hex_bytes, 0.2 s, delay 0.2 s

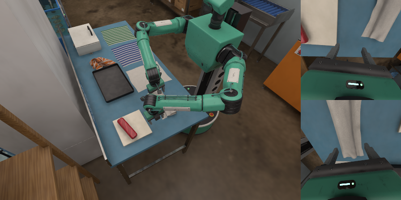R 40 882 715, 16 98 9, -87 18 -47, 85. L 28 877 505, 16 98 10, 87 -19 46, 72. Base. Camera 967, -1 80 60, 100 1 0

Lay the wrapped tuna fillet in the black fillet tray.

87A79382374280480139E7DC7BF7CD8BD7FF84B577800800800
